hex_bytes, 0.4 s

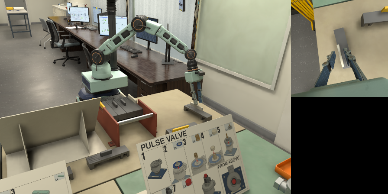R 331 617 1293, 21 94 -27, -80 1 -60, 34. Base. Camera 1557, 1 42 91, 100 -2 0

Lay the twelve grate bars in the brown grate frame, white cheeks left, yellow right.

8008059607F48077FCC15800800800
